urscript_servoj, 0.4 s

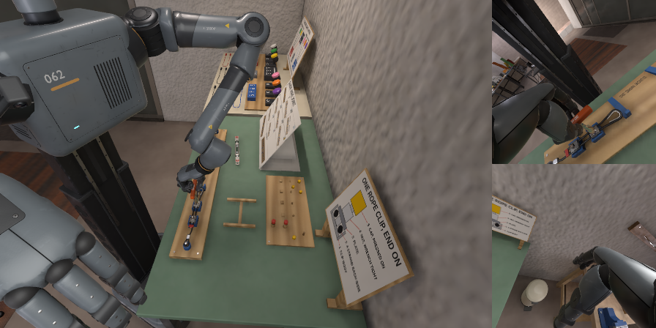R joints 26 51 8 138 55 -115 40, 477 -283 532, 0 0 -100, 100 0 0, 96, tips 17 -13 122, 29 106 123, 6 107 125, -18 107 121. L joints 79 55 -121 129 104 -41 -93, 239 129 134, 0 0 -100, 93 36 0, 13, tips 16 -31 124, 25 -62 125, 6 -59 125, -13 -42 57. Torso joints 863. Base. Camera 671 -299 794, -34 65 -68, 88 47 2
servoj([0.4609, 0.8850, 0.1322, 2.4034, 0.9585, -2.0057, 0.6991]) # right
rq_move(0) # right
set_thumb([0.017, -0.013, 0.122]) # right
set_index([0.029, 0.106, 0.123]) # right
set_middle([0.006, 0.107, 0.125]) # right
set_ring([-0.018, 0.107, 0.121]) # right
servoj([1.3850, 0.9595, -2.1070, 2.2599, 1.8131, -0.7098, -1.6149]) # left
rq_move(221) # left
set_thumb([0.016, -0.031, 0.124]) # left
set_index([0.025, -0.062, 0.125]) # left
set_middle([0.006, -0.059, 0.125]) # left
set_ring([-0.013, -0.042, 0.057]) # left
set_torso([0.863])
set_base([0.000, 0.000, 0.0000])

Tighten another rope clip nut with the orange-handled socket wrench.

servoj([0.4579, 0.8843, 0.1314, 2.4077, 0.9563, -2.0054, 0.7007]) # right
servoj([1.4221, 1.0889, -2.1295, 2.3633, 1.7838, -0.6122, -1.4570]) # left
rq_move(175) # left
set_thumb([0.016, -0.024, 0.124]) # left
set_index([0.026, -0.071, 0.125]) # left
set_middle([0.006, -0.070, 0.125]) # left
set_ring([-0.013, -0.041, 0.062]) # left
set_torso([0.865])
set_base([0.000, 0.000, 0.0001])
